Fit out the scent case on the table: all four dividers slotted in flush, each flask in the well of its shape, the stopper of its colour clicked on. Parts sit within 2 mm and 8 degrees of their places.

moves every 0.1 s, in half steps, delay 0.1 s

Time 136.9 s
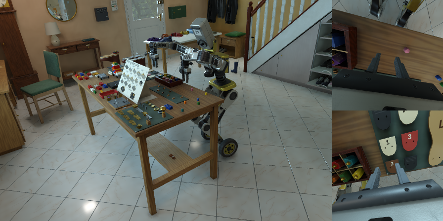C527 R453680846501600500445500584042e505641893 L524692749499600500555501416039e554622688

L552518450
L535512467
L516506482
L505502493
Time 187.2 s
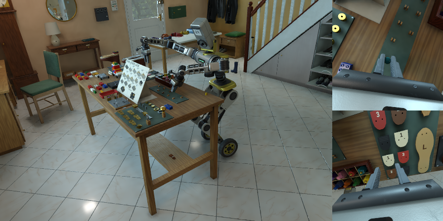C527 R435665839501600500445500584042e494631874 L494688701464586537572500569016e585634667

L476494604501504502500e448474524
L475494603500504500500e444472529
L475494603500506500500e439472536
L476494604e439472542
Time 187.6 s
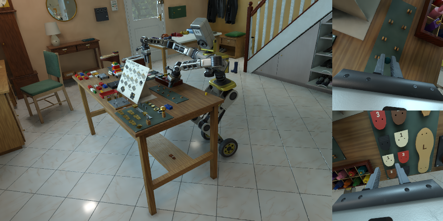C527 R435665839501600500445500584042e494631874 L488687724466586539575500566016e574628672

L476492604501504502500e438474544
L475492603501506502500e438476550
L475494603e438478557
L476496604500504500500e440482563
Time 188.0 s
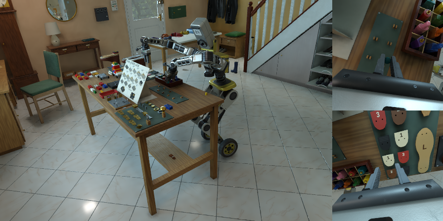C527 R435665839501600500445500584042e494631874 L483686743467585540577500564016e560622682

L475494603500506500500e441484568
L475494603
L476494604501504502500
L476494604501506502500
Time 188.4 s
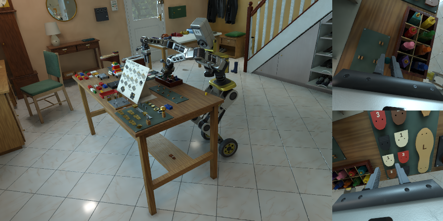C527 R435665839501600500445500584042e494631874 L477684769469586541579500561016e547618697

L475494603500506500500
L475494603500504500500
L476494604500504500500
L476494601501504502500
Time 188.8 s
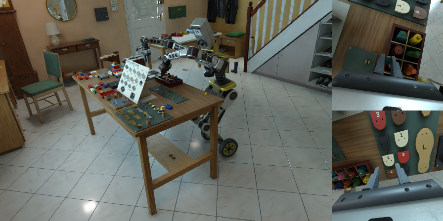C527 R434665839501600500445500584042e494631874 L472683792470586542582500558016e537619714

L477494596501504502500
L482496576
L487496551500502500500
L494498525
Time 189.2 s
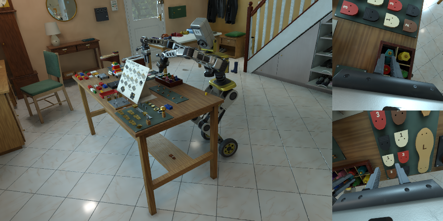C527 R434665839501600500445500584042e494631874 L467682810471586543583500556016e530624732

hold
L500500500
hold
hold
L496512511
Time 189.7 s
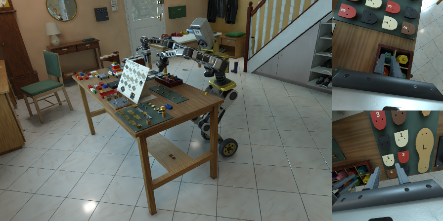C527 R435665839501600500445500584042e494631874 L467682812472586543583500555016e530625735

L491526520501502502500
L492530519
L496526511e496510514
L497522505e499504511
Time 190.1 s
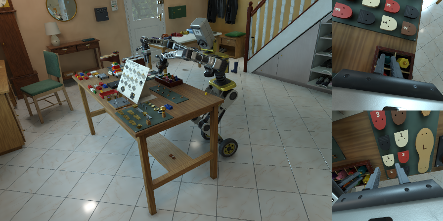C527 R434665839501600500445500584042e494631874 L465687816472585544584500555016e528628738

L498520501e498504507
L500512500e497506500
hold
hold
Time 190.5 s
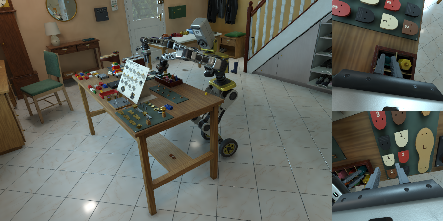C527 R435665839501600500445500584042e494631874 L465690816471585544584500555016e528629739

L502514499
L502524499
L503530497
L503536497
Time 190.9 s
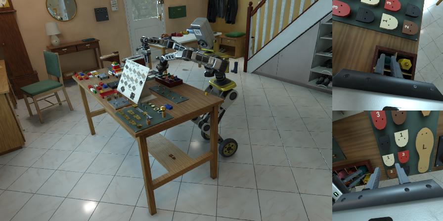C527 R435665839500600500445500584042e494631874 L465690816470584545584500555017e528629738

hold
R496502501 L503534497
L500520500
L498506501
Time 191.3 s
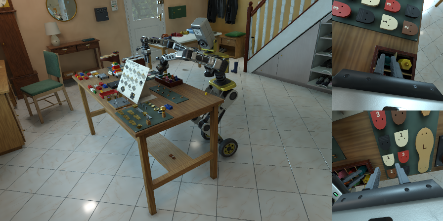C527 R435665839500600500445500584042e494631874 L465690816470583546584500555016e528629738

L498496501
L500490500
L500490500
hold
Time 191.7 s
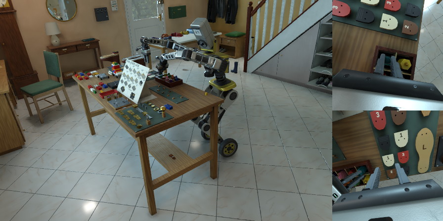C527 R434665839501600500445500584042e494631874 L465689816471585544584500555016e528629739

hold
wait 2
L500506500
L500512500
L500510500
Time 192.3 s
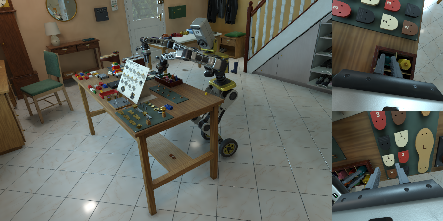C527 R434665839501600500445500584042e494631874 L465690816471585544584500555016e528629739

L500504500
hold
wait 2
L500504500499500498517
hold
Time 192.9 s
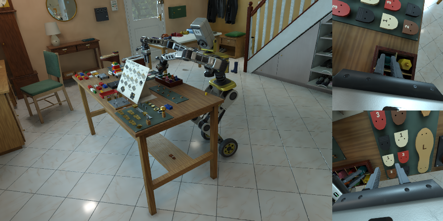C527 R434665839501600500445500584042e494631874 L465690816471585544584500555018e528629739

hold
hold
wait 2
L500476500
L505452496498502501500
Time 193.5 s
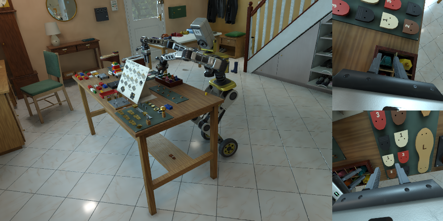C527 R434665839501600500445500584042e494631874 L465691816472585544584500555033e528629739

L523446474496510501500
L545458451492520499500
L560478431492528499500
L571500422490534498500
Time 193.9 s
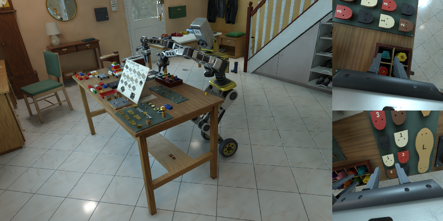C527 R434665839501600500445500584042e494631874 L470681811475587543588502548033e531623733

L576510416489536499500e528484413
L576510416490536498500
L577510417490536498500
L576512416492536496500
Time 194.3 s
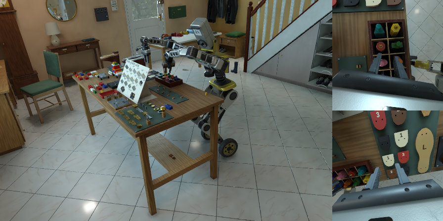C527 R434665839501600500445500584042e494631874 L486681793486590542597504525033e537620714

L576512416493536495500
L576512416495536497500
L577512417495536497500e550516424
L577510417496536495500e553516432
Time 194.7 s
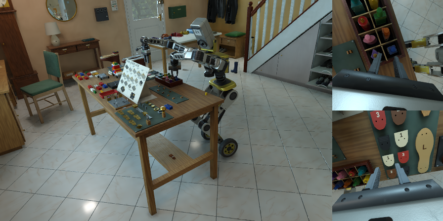C527 R434665839501600500445500584042e494631874 L500683778497592540600503502033e545623696

L576510416498536494500e557522434
L576510416499538496500e560528437
L577510417501538494500e562530440
L577510417501536494500e567528446
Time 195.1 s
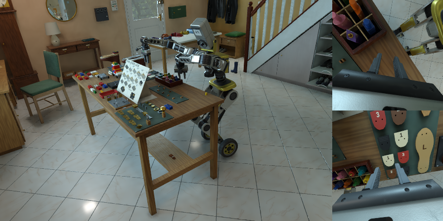C527 R434665839501600500445500584042e494631874 L519685758511592537596500472033e558627681

L576510416502536493500
L576510416503536495500
L576510416505536493500
L576508416505536493500
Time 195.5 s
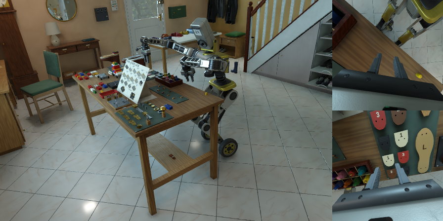C527 R434665839501600500445500584042e494631874 L533687742522591534587498450033e574634670

L576508416505536493500e584534474
L576510416508536494500e586528482
L574512417509536492500
L569516424509532492500
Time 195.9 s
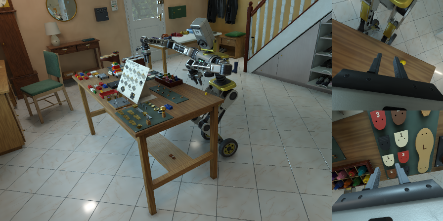C527 R434665839501600500445500584042e494631874 L552689722535588531569499427033e592642664

L550526447506522495500
L527532470502512496500
L510524487500506497500
hold
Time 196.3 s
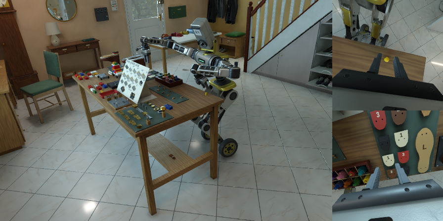C527 R434665839501600500445500584042e494631874 L562694710543586529555501417033e604648663

hold
L500500500
hold
hold
L501514504
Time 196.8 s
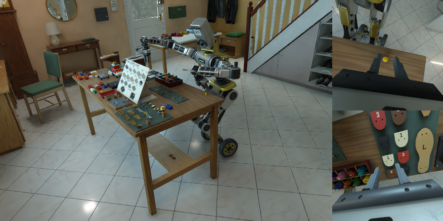C527 R434665839501600500445500584042e494631874 L563695710544585529555500416033e604649663

L502528506
L502540506
L500542503
L500536500
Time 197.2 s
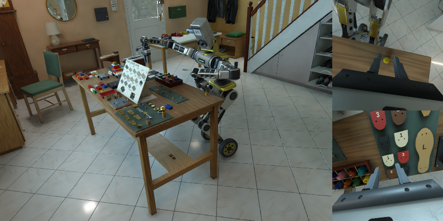C527 R434665839501600500445500584042e494631874 L563701711544585529555500416033e604650663

L500524500
L500512500
hold
hold
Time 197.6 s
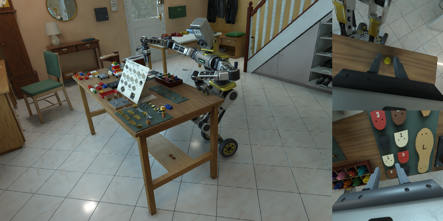C527 R434665839501600500445500584042e494631874 L563706711544585529555500416033e603651663

hold
L500500500498500501466
hold
hold
hold
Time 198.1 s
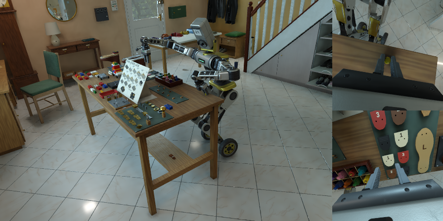C527 R434665839501600500445500584042e494631874 L563706711543586528554500416017e604651663

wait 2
L500476500
L498448501
L493422508499498498500
L488410520500494497500e483466501
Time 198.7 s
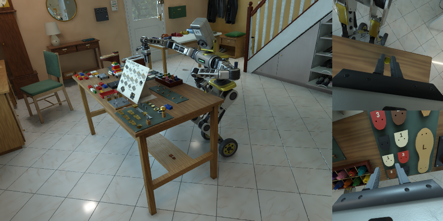C527 R434665839501600500445500584042e494631874 L563698711543586528555500416017e604650663

L468428546502486499500e458460503
L448456573502476499500e435460506
L436478587502470499500e422462511
L433490592500468500500
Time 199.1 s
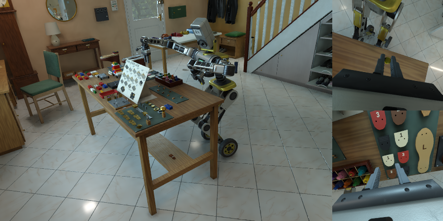C527 R434665839501600500445500584042e494631874 L554685723540585533565499424017e595642664

L433494592501468502500
L431494594501468502500
L431494594501468502500e421472533
L431494594501468502500e424468540
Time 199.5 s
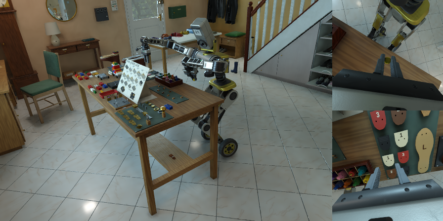C527 R434665839501600500445500584042e494631874 L540683742531586541581499441017e577636668

L430494592501468502500e428470545
L430496592501468502500e429474549
L430496592501468502500e431474555
L432494591501468502500e436472561
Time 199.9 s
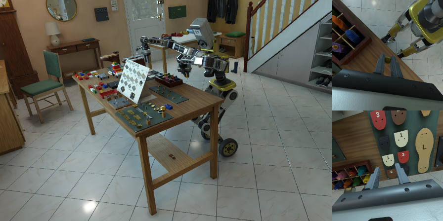C527 R434665839501600500445500584042e494631874 L525682762521586547592499461017e561629678

L432494591501468502500e441474568
L429494590501468502500e445476572
L429494590500468503500e449476577
L431494589500468503500e453478582
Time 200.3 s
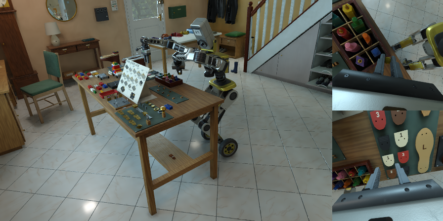C527 R434665839501600500445500584042e494631874 L511680782509586551599499483017e547623693

L431494589501468502500e459480587
L428496589501468502500e463484591
L428496589501468502500e468488595
L429494588500468503500
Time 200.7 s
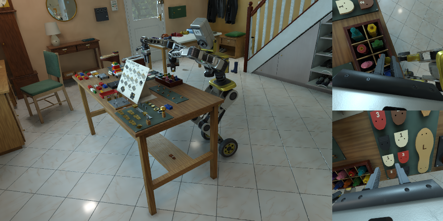C527 R434665839501600500445500584042e494631874 L496679801497586551600499506017e538619711

L431496586500470503500
L434502581501472502500
L454518558501478502500
L473530530500488503500
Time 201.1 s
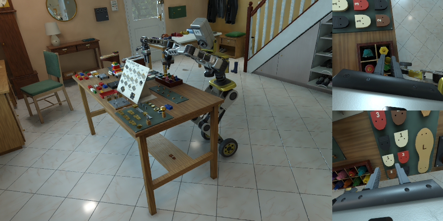C527 R434665839501600500445500584042e494631874 L482679819486586549596500527017e533619732

L486522511
L494508502500498500500
hold
hold
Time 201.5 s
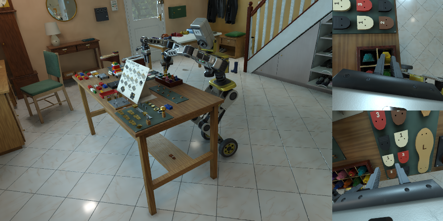C527 R434665839501600500445500584042e494631874 L480682821484586549595500531017e531622738

hold
L495510509
L491522518500498500500
L493526516
L495524509
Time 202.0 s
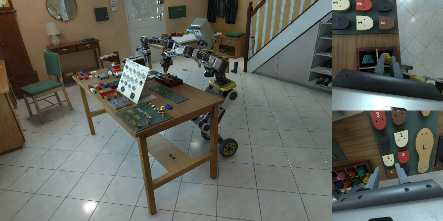C527 R434665839501600500445500584042e494631874 L479685823484586548595500531017e530623740

L497522503
L500518500
L502512499
hold
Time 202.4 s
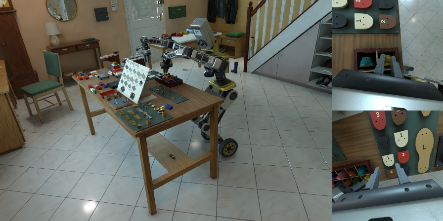C527 R434665839501600500445500584042e494631874 L478689824483586549595500532017e529626741

hold
L502514499
L503524497
L503532497
L503536497
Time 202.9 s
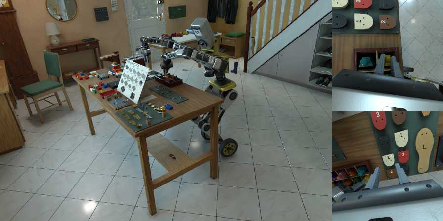C527 R435665839501600500445500584042e494631874 L478689824483585550595501532017e529626740

L503538497
L503536497
L502522499
L501506502
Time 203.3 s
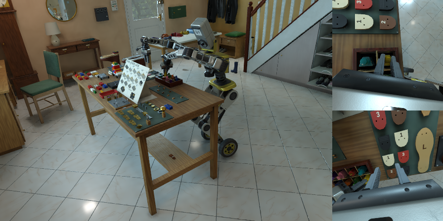C527 R435665839500600500445500584042e494631874 L478690824482584551595501532017e529626740

L501498502
L500490500
hold
hold
